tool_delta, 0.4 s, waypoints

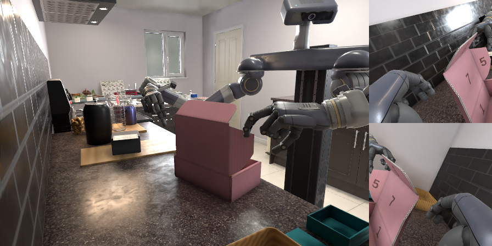R -79 160 801, 29 80 -53, 0 -55 -83, 63, tips 15 8 125, 24 86 125, 6 86 125, -10 40 66, -21 39 60. L 178 158 516, -50 80 35, 82 56 -10, 63, tips 15 -8 124, 24 -85 125, 6 -86 126, -10 -40 66, -21 -39 59. Base. Camera 350, 0 22 98, 100 2 0

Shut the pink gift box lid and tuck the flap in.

R500505507502508510499t500500500i500501500m500500500l500500499 L500495507497508489501t500500500i500500500m500500500r500500500l501500500 B500500500
